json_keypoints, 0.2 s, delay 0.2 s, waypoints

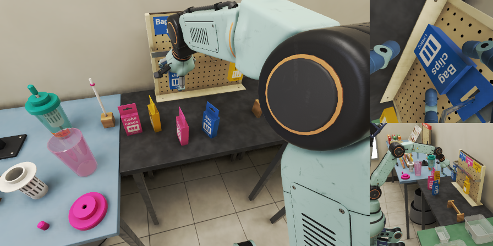R 665 77 160, 55 -1 -83, 83 -3 55, 82, tips 0 -50 147, 42 24 147, -43 24 147. Base. Camera 85 191 517, 67 -16 -72, -24 -97 0
{"arm": {"points": [599.1, 78.2, 259.9, 622.7, 78.5, 131.6, 708.0, 75.3, 188.1], "thumb": [0.0, -49.6, 146.6], "index": [42.2, 24.4, 146.8], "middle": [-42.8, 24.4, 146.7]}, "base": [0.0, 0.0, 0.000]}

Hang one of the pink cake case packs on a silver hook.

{"arm": {"points": [538.4, 110.3, 270.1, 561.2, 110.7, 141.6, 647.3, 107.4, 198.1], "thumb": [0.0, -49.0, 146.6], "index": [42.3, 24.5, 147.1], "middle": [-42.9, 24.6, 147.0]}, "base": [-0.4, 0.1, 0.000]}
